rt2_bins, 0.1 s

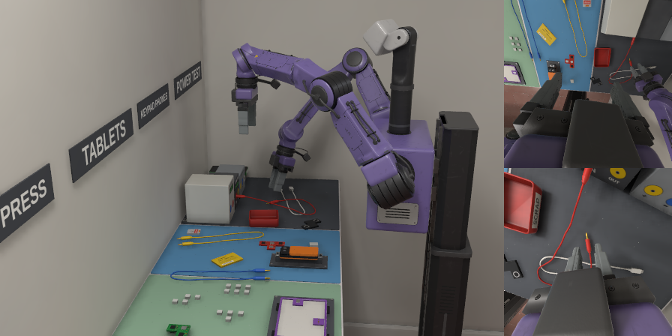R 468 -287 66, 24 19 -95, 63 -78 1, 27. L 507 -27 360, 0 0 -100, 0 -100 0, 94. Base. Camera 106 1688 814, 21 -92 -32, -98 -22 -2

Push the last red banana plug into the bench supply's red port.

0 128 129 120 129 129 127 183 128 128 128 128 128 128 0 128 128 128
